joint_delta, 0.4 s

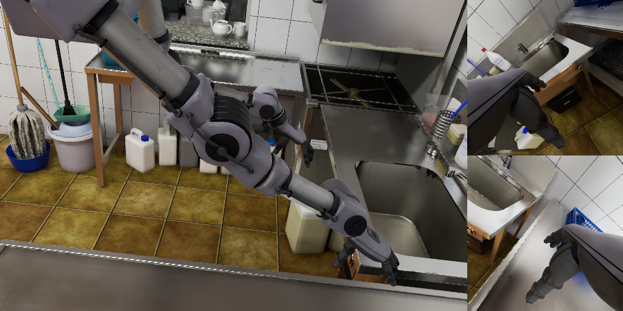R joints 40 -7 21 164 25 -165, 627 -73 974, 0 0 -100, 100 0 0, 96, tips 15 -12 123, 26 105 124, 5 106 125, -16 106 122, -40 102 103. L joints 1 11 77 14 -42 -4, 474 356 973, 0 0 -100, -100 0 0, 96, tips 15 12 123, 26 -105 124, 5 -106 125, -16 -106 122, -40 -102 103. Torso joints 775. Base. Camera 312 -785 1690, -1 84 -54, 99 7 9

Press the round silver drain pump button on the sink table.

R501499498499500501500 L500501500501500500500 B515515565
